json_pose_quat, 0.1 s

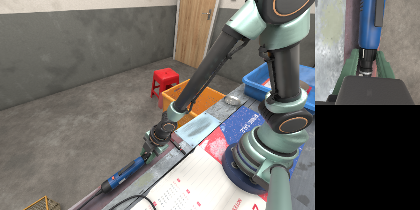R 272 282 766, 24 25 -94, 97 2 25, 29. Camera 46 407 1256, 59 -48 -65, -63 -78 0
{"arm": {"position": [0.272, 0.282, 0.766], "rotation": [0.002, 0.677, 0.715, 0.175], "gripper": 0.029}}

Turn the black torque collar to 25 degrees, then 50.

{"arm": {"position": [0.272, 0.283, 0.764], "rotation": [0.001, 0.693, 0.715, 0.094], "gripper": 0.022}}
